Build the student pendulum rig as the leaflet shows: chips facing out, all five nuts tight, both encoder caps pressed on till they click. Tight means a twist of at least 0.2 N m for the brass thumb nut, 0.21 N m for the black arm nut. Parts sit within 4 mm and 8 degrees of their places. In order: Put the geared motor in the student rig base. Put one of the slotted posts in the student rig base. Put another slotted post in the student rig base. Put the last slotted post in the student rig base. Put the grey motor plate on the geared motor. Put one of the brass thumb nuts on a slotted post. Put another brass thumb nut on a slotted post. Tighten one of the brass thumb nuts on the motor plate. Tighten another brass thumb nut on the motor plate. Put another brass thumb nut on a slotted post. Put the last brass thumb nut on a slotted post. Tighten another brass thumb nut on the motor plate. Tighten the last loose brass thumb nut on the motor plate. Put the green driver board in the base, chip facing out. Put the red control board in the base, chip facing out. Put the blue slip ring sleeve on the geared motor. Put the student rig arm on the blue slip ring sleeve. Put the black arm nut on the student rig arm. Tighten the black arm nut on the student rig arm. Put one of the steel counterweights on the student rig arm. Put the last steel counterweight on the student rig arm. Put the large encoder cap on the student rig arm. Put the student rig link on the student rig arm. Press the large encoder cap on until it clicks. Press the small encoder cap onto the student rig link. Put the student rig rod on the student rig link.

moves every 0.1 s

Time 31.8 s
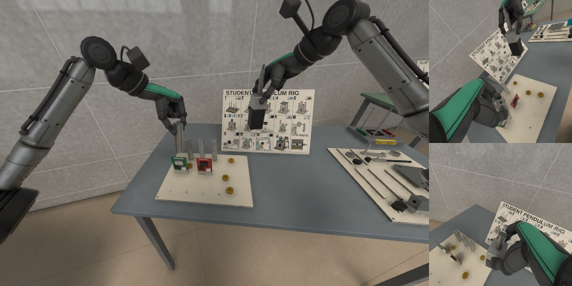C535 R535534359458591497491499600036t516521624i523572626m506571625r490543556l478542551e589541276 L472550338514598488439499420006t515469624i515439626m507455563r489457556l478458551e402555280 E506521

hold
L500498498
hold
hold
hold
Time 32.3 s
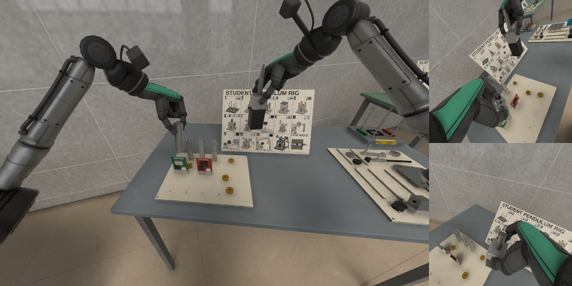C535 R535534359458591497491499600036t516521624i523572626m506571625r490543556l478542551e590541276 L472550338514598488439499420006t515469624i515439626m507455563r489457556l478458551e402555280 E506521

B501498500
B503494499
B507488498
B511482496
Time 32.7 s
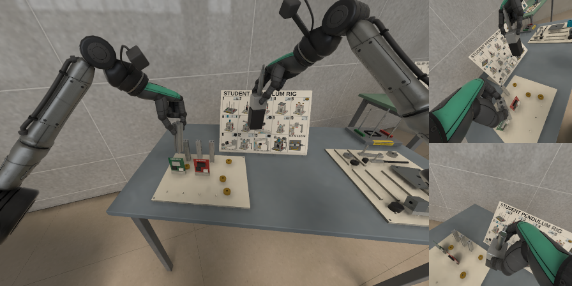C535 R535534359458591497491499600036t516521624i523572626m506571625r490543556l478542551e589541276 L473550338515598488440500420006t515469624i515439626m507455563r489457556l478458551e402555280 E506521

Rt502535488i499481495m499483494 B515475495
B518469494
B520464493
B523459492
